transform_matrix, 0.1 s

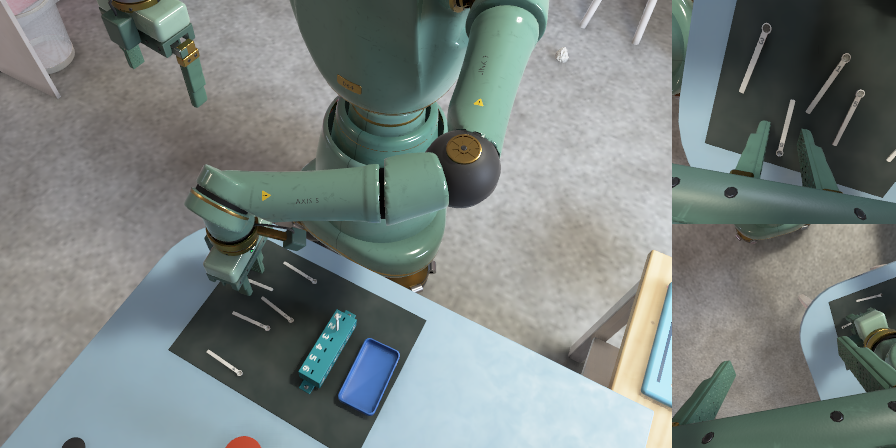R 518 -44 271, 0 0 -100, 0 100 0, 110. L 594 131 16, -2 3 -100, 97 26 -1, 31. Camera 822 470 771, -43 -33 -84, -61 80 0
right matrix: -1.000 0.000 -0.002 0.518 0.000 1.000 -0.001 -0.044 0.002 -0.001 -1.000 0.271; gripper: 0.110
left matrix: -0.259 0.966 -0.016 0.594 0.965 0.259 0.029 0.131 0.032 -0.008 -0.999 0.016; gripper: 0.031

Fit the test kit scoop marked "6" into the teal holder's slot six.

right matrix: -1.000 0.000 -0.001 0.518 0.000 1.000 -0.001 -0.044 0.001 -0.001 -1.000 0.271
left matrix: -0.253 0.965 -0.065 0.594 0.943 0.261 0.208 0.128 0.218 -0.008 -0.976 0.021; gripper: 0.035
